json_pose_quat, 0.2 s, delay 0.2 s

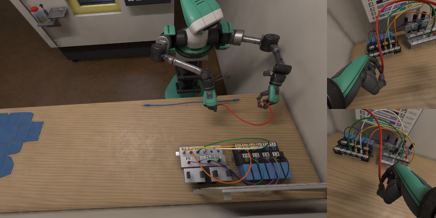R 659 44 158, 4 37 -93, 99 -15 -2, 0, tips 18 38 107, 19 53 108, 7 46 62, -10 43 56, -22 42 51. L 659 299 161, 5 -38 -93, -99 -15 1, 0, tips 18 -38 107, 20 -53 108, 6 -45 62, -10 -43 56, -22 -42 51. Base. Camera 1077 -245 1003, -45 -3 -89, 4 100 -5
{"right": {"position": [0.659, 0.044, 0.158], "rotation": [0.129, -0.746, -0.639, -0.138], "gripper": 0.000, "thumb": [0.018, 0.038, 0.107], "index": [0.019, 0.053, 0.108], "middle": [0.007, 0.046, 0.062], "ring": [-0.010, 0.043, 0.056], "little": [-0.022, 0.042, 0.051]}, "left": {"position": [0.659, 0.299, 0.161], "rotation": [0.129, 0.743, -0.641, 0.144], "gripper": 0.000, "thumb": [0.018, -0.038, 0.107], "index": [0.020, -0.053, 0.108], "middle": [0.006, -0.045, 0.062], "ring": [-0.010, -0.043, 0.056], "little": [-0.022, -0.042, 0.051]}, "base": [0.000, 0.000, 0.000]}

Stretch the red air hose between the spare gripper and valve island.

{"right": {"position": [0.659, 0.043, 0.160], "rotation": [0.127, -0.745, -0.639, -0.142], "thumb": [0.019, 0.049, 0.100], "index": [0.021, 0.042, 0.101], "middle": [0.007, 0.046, 0.061], "ring": [-0.011, 0.044, 0.055], "little": [-0.022, 0.043, 0.050]}, "left": {"position": [0.658, 0.298, 0.162], "rotation": [0.126, 0.743, -0.641, 0.145], "thumb": [0.019, -0.049, 0.100], "index": [0.021, -0.042, 0.102], "middle": [0.006, -0.044, 0.063], "ring": [-0.011, -0.042, 0.056], "little": [-0.021, -0.041, 0.051]}}
